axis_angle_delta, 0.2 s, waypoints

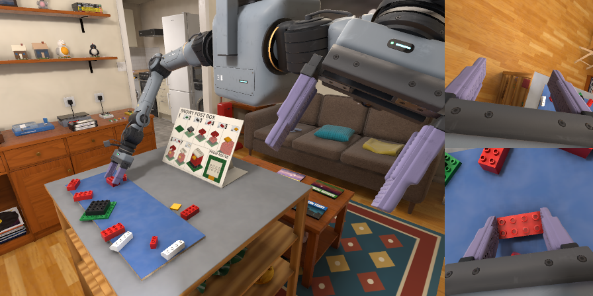R 451 -404 34, 59 19 -79, 31 -95 0, 62. L 325 531 452, 59 -3 -80, 38 -87 32, 94. Base. Camera 508 658 551, -46 -80 -38, -86 51 -2

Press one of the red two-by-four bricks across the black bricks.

right position: 0.7 3.1 3.0; rotation: 0.01 -0.01 -1.00 7.9; gripper: 4.9
left position: 0.0 0.0 0.0
base: 0.0 0.0 0.0
